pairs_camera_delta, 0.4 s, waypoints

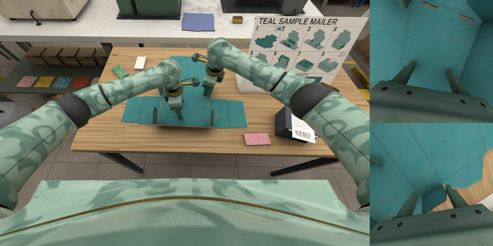R 109 -169 647, -1 28 96, 35 -90 26, 71. L -17 -64 626, 18 46 87, -1 88 -47, 79. Base. Head 0 62. Camera 1389, 0 -47 -88

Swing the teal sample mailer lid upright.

R: position x=-1 y=+14 z=-32 rotation rx=-7.3 ry=-0.4 rz=-1.0 grip=+10 | L: position x=+0 y=+6 z=+9 rotation rx=-0.5 ry=+0.2 rz=-0.3 grip=+1 | base forward=+0 left=+0 turn_left=+0.0 | head pan=-0.1 tilt=-0.1
